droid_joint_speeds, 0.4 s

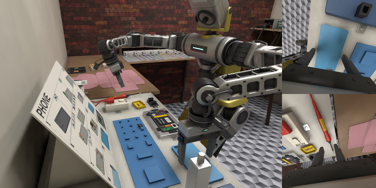R joints 93 30 -93 75 -71 102 -127, 465 -157 87, -34 4 -94, -11 -99 0, 33. L joints 110 72 -122 101 93 -77 -68, 414 390 25, 0 1 -100, 99 -10 0, 87. Torso joints 318. Base. Camera 743 719 409, -38 -84 -39, -91 41 0

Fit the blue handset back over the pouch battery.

[0.00, 0.00, 0.00, 0.00, 0.00, 0.00, 0.00, 0.70, -0.05, -0.01, -0.01, -0.01, -0.02, 0.06, 0.00, 0.20, 0.000, 0.000, 0.000, 0.000]
